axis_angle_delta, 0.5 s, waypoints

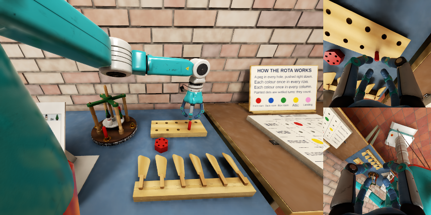R 299 -299 1256, 11 40 -91, -87 48 11, 40, tips 0 -26 123, 27 0 123, 0 27 123, -27 0 123. L 542 281 892, 1 -1 -100, 90 44 0, 30, tips 0 22 123, 22 0 123, 0 -22 123, -21 0 123. Base. Head 46 28. Camera 139 66 1165, 61 64 -47, 72 -70 0

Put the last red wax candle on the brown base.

right position: 0.0 0.0 0.0; gripper: 4.0; thumb: 0.0 0.0 0.0; index: 0.1 0.0 0.0; middle: 0.0 0.0 0.0; ring: 0.0 0.0 0.0
left position: 0.0 0.0 -4.4; rotation: 0.39 0.46 0.80 0.6; gripper: 2.3; thumb: 0.0 -0.2 0.0; index: -0.2 0.0 0.0; middle: 0.0 0.2 0.0; ring: 0.1 0.0 0.0
